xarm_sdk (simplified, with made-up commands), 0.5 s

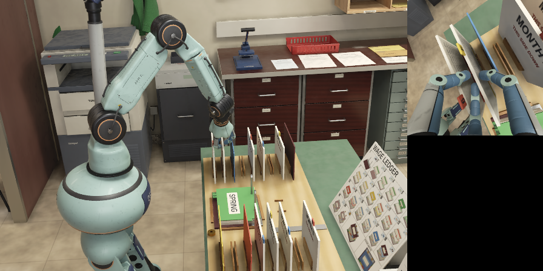R 399 256 159, 1 50 -86, 49 -75 -43, 19, tips 0 -18 146, 15 8 146, -15 9 145. Base. Camera 309 -1528 1058, 1 90 -44, 100 -4 -5
arm.set_servo_cartesian([398.5, 255.8, 159.0, -153.4, -14.9, 25.9])
arm.set_gripper_position(114)
arm.move_thumb(0.0, -18.3, 145.6)
arm.move_index(14.5, 8.2, 145.7)
arm.move_middle(-15.3, 8.9, 145.5)
base.move(0.0, 0.0, 0.0)

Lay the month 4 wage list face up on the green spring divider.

arm.set_servo_cartesian([398.8, 255.9, 149.1, -153.9, -15.0, 26.0])
arm.set_gripper_position(135)
arm.move_thumb(0.0, -17.5, 146.7)
arm.move_index(14.4, 8.7, 146.7)
arm.move_middle(-14.8, 8.9, 147.1)
base.move(-0.2, -0.2, 0.0)
